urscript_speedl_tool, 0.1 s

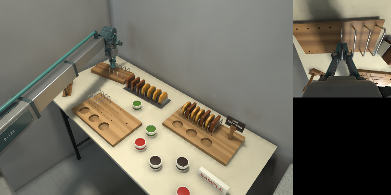R -223 778 1240, 0 100 0, 86 0 -52, 3. Base. Camera 1636, 0 65 76, 100 0 0

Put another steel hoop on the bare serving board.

speedl(in_tool([-0.027, 0.023, -0.193, 0.00, 0.00, 0.00]), a=5)
rq_move(255)
set_base([0.000, 0.000, 0.00])
